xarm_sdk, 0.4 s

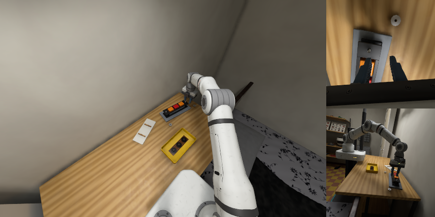R 568 505 982, 0 -1 -100, 7 -100 1, 36. Base. Head 45 50. Camera -21 204 1633, 46 45 -77, 71 -71 0
arm.set_servo_cartesian([568.4, 505.4, 982.3, 179.5, 0.2, 3.8])
arm.set_gripper_position(279)
base.move(0.0, 0.0, 0.0)
head.move(44.9, 49.9)

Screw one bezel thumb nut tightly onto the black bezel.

arm.set_servo_cartesian([639.4, 466.1, 943.1, 179.6, 0.4, 16.8])
base.move(0.2, 0.0, 0.0)
